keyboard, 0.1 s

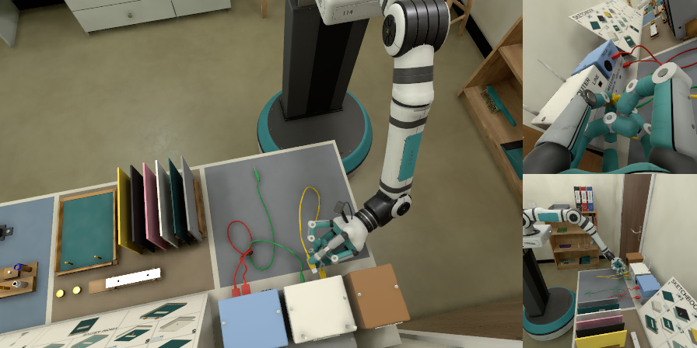R 100 832 133, -82 13 -56, 9 99 9, 11, tips 0 -8 147, 26 -8 108, 8 15 147, -8 14 149, 20 6 93. Base. Camera 927, -3 91 40, 100 4 0

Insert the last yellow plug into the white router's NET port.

> d1 s1 x11
